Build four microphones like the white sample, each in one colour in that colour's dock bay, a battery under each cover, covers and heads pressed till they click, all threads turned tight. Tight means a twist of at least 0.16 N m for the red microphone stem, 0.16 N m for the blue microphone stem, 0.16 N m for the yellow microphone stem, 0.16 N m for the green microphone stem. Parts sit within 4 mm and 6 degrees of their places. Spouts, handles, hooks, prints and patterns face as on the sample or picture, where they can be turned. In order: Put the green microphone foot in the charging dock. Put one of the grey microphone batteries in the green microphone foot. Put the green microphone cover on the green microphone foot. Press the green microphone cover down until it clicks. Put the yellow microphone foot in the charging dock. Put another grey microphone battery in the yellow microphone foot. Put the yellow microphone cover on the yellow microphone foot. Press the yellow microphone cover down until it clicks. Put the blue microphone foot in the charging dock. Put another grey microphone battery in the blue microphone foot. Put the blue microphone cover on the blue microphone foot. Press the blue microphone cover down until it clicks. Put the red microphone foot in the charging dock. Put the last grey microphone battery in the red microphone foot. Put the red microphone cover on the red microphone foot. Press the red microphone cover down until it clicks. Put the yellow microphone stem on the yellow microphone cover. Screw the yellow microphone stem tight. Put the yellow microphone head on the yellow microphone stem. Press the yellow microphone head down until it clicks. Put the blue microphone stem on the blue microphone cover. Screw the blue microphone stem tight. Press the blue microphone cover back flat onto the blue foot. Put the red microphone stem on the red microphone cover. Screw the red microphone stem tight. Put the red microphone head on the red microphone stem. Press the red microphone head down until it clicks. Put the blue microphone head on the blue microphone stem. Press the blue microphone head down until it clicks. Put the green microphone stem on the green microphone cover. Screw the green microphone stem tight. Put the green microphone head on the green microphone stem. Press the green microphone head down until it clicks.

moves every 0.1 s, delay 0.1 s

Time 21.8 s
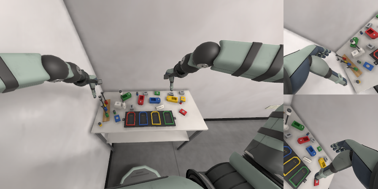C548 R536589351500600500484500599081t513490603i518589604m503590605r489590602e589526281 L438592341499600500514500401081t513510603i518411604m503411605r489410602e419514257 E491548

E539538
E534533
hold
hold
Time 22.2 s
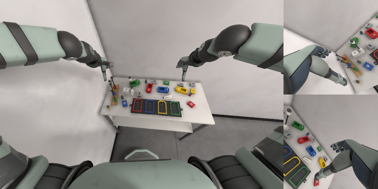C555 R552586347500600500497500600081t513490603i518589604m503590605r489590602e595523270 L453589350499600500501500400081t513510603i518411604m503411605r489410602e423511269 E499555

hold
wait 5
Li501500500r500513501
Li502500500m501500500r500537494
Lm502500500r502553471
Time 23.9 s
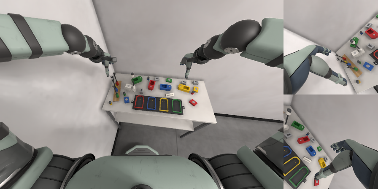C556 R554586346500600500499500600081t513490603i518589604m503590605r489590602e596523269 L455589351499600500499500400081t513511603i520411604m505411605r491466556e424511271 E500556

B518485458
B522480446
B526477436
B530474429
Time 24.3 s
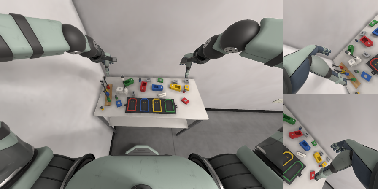C556 R555586346501600500499500600081t513490603i518589604m503590605r489590602e597523269 L456589352500600500499500400081t513511603i520411604m505411605r491466555e425511271 E500556

B532473424
B532471421
B532471420
B531472423
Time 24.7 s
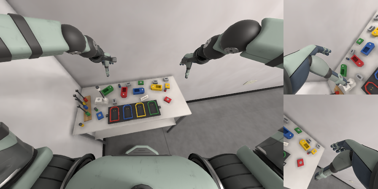C556 R554586346500600500499500600081t513490603i518589604m503590605r489590602e596523268 L455589351499600500499500400081t513511603i520411604m505411605r491466555e424511270 E500556

B530474428
B527476434
B524480443
B519484454
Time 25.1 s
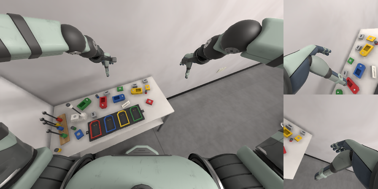C557 R554586345500600500499500600081t513490603i518589604m503590605r489590602e596523268 L455589351499600500499500400081t513511603i520411604m505411605r491466555e423511269 E500556

B514488466
B508493479
hold
hold
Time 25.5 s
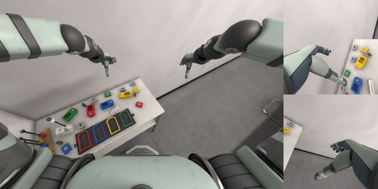C557 R554586345500600500499500600081t513490603i518589604m503590605r489590602e595523267 L455589350499600500499500400081t513511603i520411604m505411605r491466555e422510269 E500556

hold
L499500499
hold
hold
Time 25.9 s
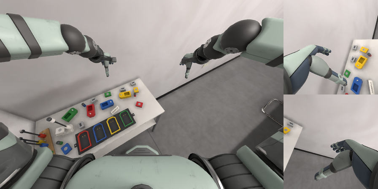C556 R554586346500600500499500600081t513490603i518589604m503590605r489590602e597523269 L455589351499600500499500400081t513511603i520411604m505411605r491466555e424511271 E500556

hold
hold
hold
hold
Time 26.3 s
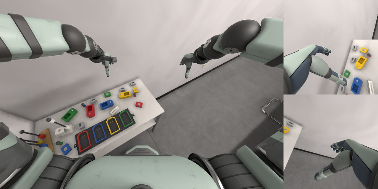C556 R554586346500600500499500600081t513490603i518589604m503590605r489590602e596523268 L455589351499600500499500400081t513511603i520411604m505411605r491466555e423511270 E500556

L488508496500497500500t500499500i500503501m500501500
L476518494500493500500t500496501i500507501m500504500
L462529490500488500500t500496501i500507501m500505500
L453534488500486500500t500494501i500505500m500505500
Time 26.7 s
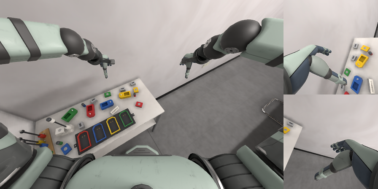C556 R554586346500600500499500600081t513490603i518589604m503590605r489590602e596523269 L451592350499600500503500400081t513509604i520414605m505412605r491466555e421512271 E500556

L449537486500485500500t500495501m500505500
L448538486500484500500t500491501i500503500
L449538486500484500500t501476501i500511501m500511500r500500498
L450538487500485500500t500498500i500501500m500502500r501500500
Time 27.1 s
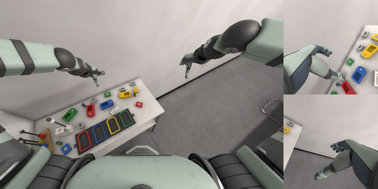C556 R554586346500600500499500600081t513490603i518589604m503590605r489590602e596523269 L431607345500600499524500403072t513503605i520419605m505418605r491466555e413516272 E500556

L450538487500485501500t500505499i500497500m500499500r500500501
L450538487500484501500r500500501
L449537487500484500500e477526506
L449537486500485500500e476528505
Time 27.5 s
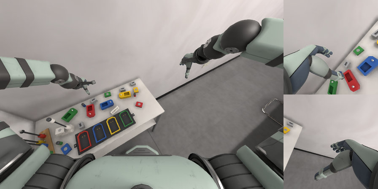C556 R554586346500600500499500600081t513490603i518589604m503590605r489590602e596523269 L411623341500600499545499411067t513500605i520420606m505420605r492466555e404524274 E500556

L449538486500485501500e479528505
L450538487501485501500
L450538487501484500500
L450537487500484500500
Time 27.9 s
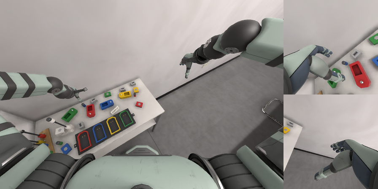C556 R554586346500600500499500600081t513490603i518589604m503590605r489590602e596523269 L390639336500600499564499423070t513502605i520419606m505419605r491466555e395536276 E500556

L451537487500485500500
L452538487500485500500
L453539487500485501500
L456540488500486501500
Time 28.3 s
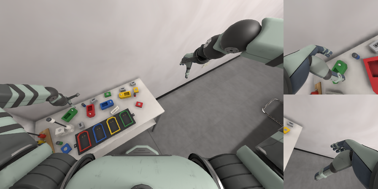C556 R554586346500600500499500600081t513490603i518589604m503590605r489590602e596523269 L369655331501600499579499439070t513502604i520419606m505419605r491466555e389549278 E500556

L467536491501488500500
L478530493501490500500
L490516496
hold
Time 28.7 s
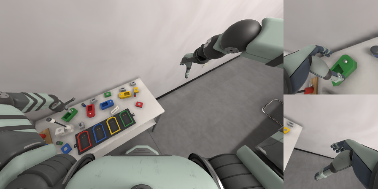C556 R554586346500600500499500600081t513490603i518589604m503590605r489590602e597523269 L355671328501600499589499455070t513502604i520419606m505419605r491466555e388563281 E500556

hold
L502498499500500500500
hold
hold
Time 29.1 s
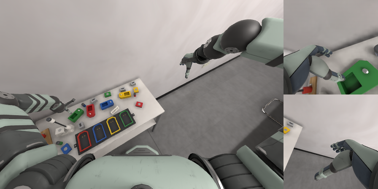C556 R554586346500600500499500600081t513490603i518589604m503590605r489590602e596523269 L354672327501600499590499456070t513502604i520419606m505419605r491466555e388564282 E500556

hold
L510496497
L521493494500501500500
L532491492500503500500
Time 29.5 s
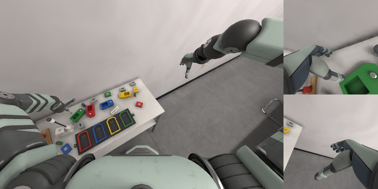C556 R554586346500600500499500600081t513490603i518589604m503590605r489590602e597523269 L355672327501600499590499456070t513502604i520419606m505419605r491466555e388564282 E500556

L537493491500503500500
L532501492500503500500
L521508494
L510508496500501499500
